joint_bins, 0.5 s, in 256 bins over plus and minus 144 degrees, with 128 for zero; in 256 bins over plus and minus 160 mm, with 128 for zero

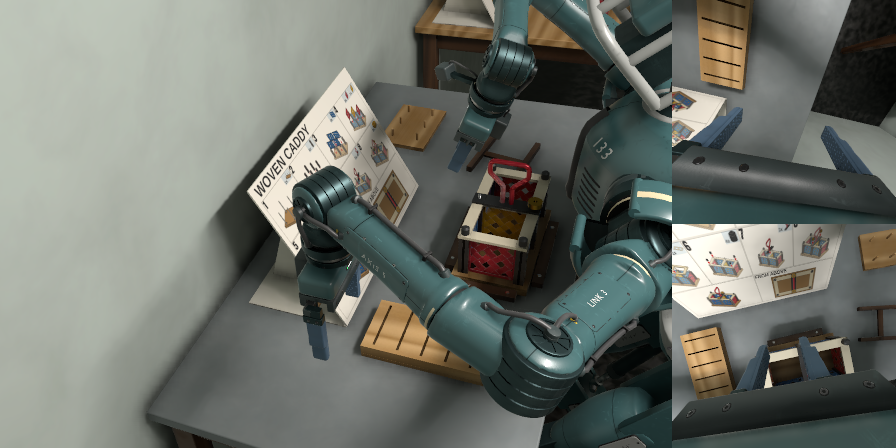R joints 122 14 -90 115 -77 94 100, 349 -9 226, 35 -11 -93, -3 -99 11, 42. L joints 130 70 -113 98 105 -103 27, 418 398 214, 0 0 -100, 0 100 0, 110. Torso joints 280. Base. Camera 116 1028 954, 32 -70 -63, -93 -36 -8

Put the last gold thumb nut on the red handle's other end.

123 136 130 125 128 128 101 98 128 128 128 128 128 128 128 255 128 128 128 128
